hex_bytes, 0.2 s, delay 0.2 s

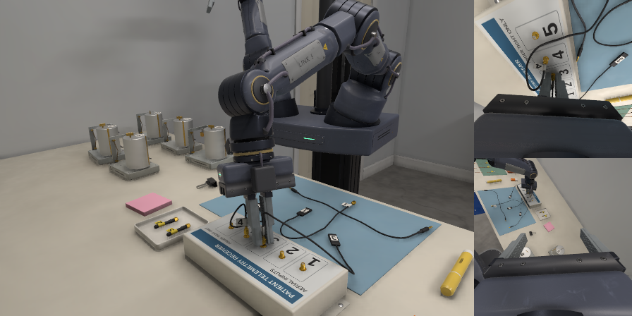R -127 -125 1022, -11 59 -80, -90 -40 -17, 110. L 29 288 473, 8 97 -25, 96 0 29, 8. Camera 346, -1 32 95, 100 4 0

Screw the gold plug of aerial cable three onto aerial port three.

8057FE8038008008000008028098029757FDD74F4A
